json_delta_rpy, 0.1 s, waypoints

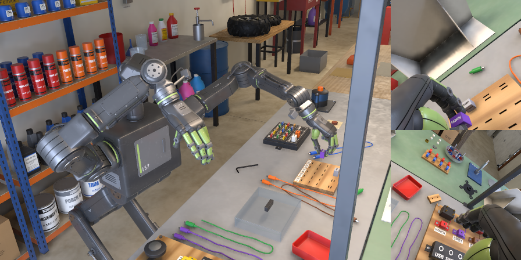R 421 -142 1185, 0 0 -100, 100 0 0, 96, tips 15 -12 123, 21 106 124, 4 106 125, -13 107 122, -28 104 102. L 542 424 962, 4 1 -100, -99 -16 -4, 11, tips 15 -35 124, 23 -60 126, 6 -60 125, -10 -42 56, -22 -42 51. Base. Camera 1030 -797 1676, -61 67 -44, 76 65 -5

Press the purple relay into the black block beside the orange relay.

{"right": {"position": {"x": 1.0, "y": -0.3, "z": -0.4}, "thumb": {"thumb_x": -0.1, "thumb_y": 0.0, "thumb_z": 0.0}}, "left": {"position": {"x": -36.6, "y": 41.8, "z": -0.1}, "rotation": {"roll": 0.6, "pitch": 0.0, "yaw": 0.0}, "grip": 0.00, "thumb": {"thumb_x": 3.0, "thumb_y": -22.7, "thumb_z": -8.8}, "index": {"index_x": -1.4, "index_y": 12.0, "index_z": -5.0}, "middle": {"middle_x": -0.3, "middle_y": 10.2, "middle_z": -4.7}, "ring": {"ring_x": -0.1, "ring_y": -0.2, "ring_z": -0.1}, "little": {"little_x": 0.8, "little_y": 1.2, "little_z": 1.2}}, "base": {"forward": -0.2, "left": -0.1, "turn_left": 0.0}}
